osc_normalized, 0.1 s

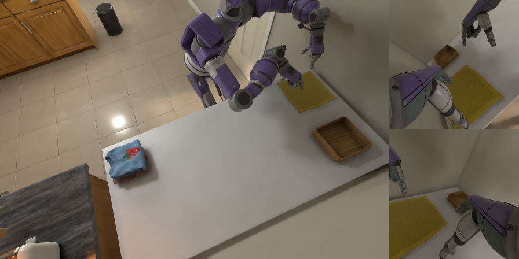R 439 78 981, 10 21 -97, 99 1 10, 68, tips 15 -9 124, 16 102 125, 7 44 74, -10 40 66. L 425 283 993, -8 9 -99, -80 58 11, 66, tips 15 9 124, 15 -101 125, 6 -44 74, -10 -40 66. Base. Camera 565 -756 1833, -37 30 -88, 75 66 -9

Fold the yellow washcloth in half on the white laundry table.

[0.012, 0.036, -0.021, 0.012, 0.002, -0.047, -0.15, 0.000, 0.040, 0.007, 0.006, -0.044, 0.000, 0.000, 0.000, 0.000, 0.000, 0.000, -0.006, 0.044, 0.024, -0.022, -0.001, -0.019, 0.014, -0.25, 0.000, 0.029, -0.010, -0.001, -0.017, -0.006, 0.000, 0.000, 0.000, 0.000, 0.000, 0.000, 0.000, 0.000, 0.000]
